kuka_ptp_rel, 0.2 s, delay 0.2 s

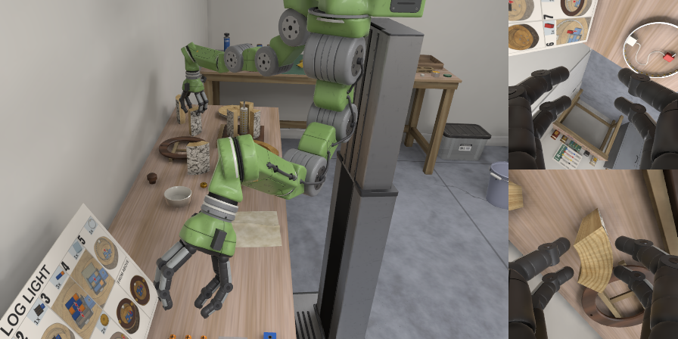R joints 51 41 28 20 145 108 -52, 454 -650 112, 0 0 -100, -83 55 0, 46, tips 19 -31 147, 18 31 146, -18 31 147, -18 -31 147. L joints 53 -12 61 77 146 108 108, 407 619 253, 36 47 -81, -87 -14 -47, 51, tips 18 33 147, 18 -33 147, -18 -33 147, -18 33 147. Torso joints 822. Base. Camera 348 1126 779, -9 -87 -48, -100 8 3

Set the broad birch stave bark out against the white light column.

R: PTP_REL {A1 -0.03, A2 0.05, A3 -0.13, A4 0.00, A5 0.04, A6 -0.09, A7 0.07}
R: GRIP(46.6)
L: GRIP(51.0)
